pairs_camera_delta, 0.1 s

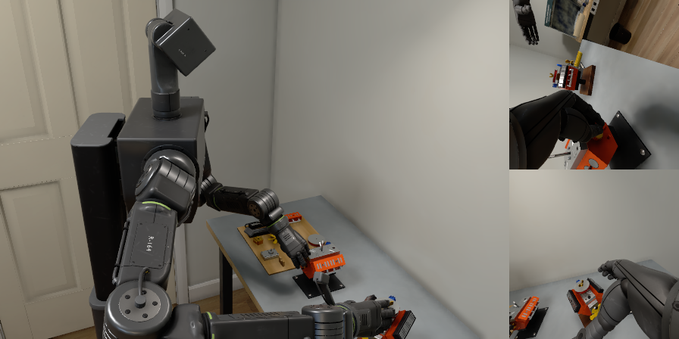R 201 271 943, -3 15 99, 100 0 3, 81, tips 12 -21 97, 17 101 98, 3 101 98, -11 101 96, -23 96 79. L 126 268 1343, 41 71 58, -42 -42 80, 0, tips 13 -36 104, 20 -42 105, 5 -42 105, -8 -34 51, -18 -34 46. Base. Camera 940, 2 -89 -45

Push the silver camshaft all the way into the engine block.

R: position x=+1 y=+0 z=+0 rotation rx=-0.1 ry=+0.0 rz=+0.0 thumb thumb_x=-1 thumb_y=+1 thumb_z=+1 index index_x=+0 index_y=-1 index_z=+0 middle middle_x=+0 middle_y=+0 middle_z=+1 ring ring_x=+0 ring_y=+0 ring_z=+0 little little_x=+0 little_y=+1 little_z=-1 | L: position x=-18 y=-3 z=+1 rotation rx=-0.6 ry=-0.2 rz=+0.3 thumb thumb_x=+1 thumb_y=+2 thumb_z=+0 index index_x=+0 index_y=-3 index_z=+0 middle middle_x=+0 middle_y=-4 middle_z=+0 ring ring_x=+0 ring_y=+0 ring_z=+1 little little_x=+0 little_y=+0 little_z=+0 | base forward=+0 left=+0 turn_left=+0.0
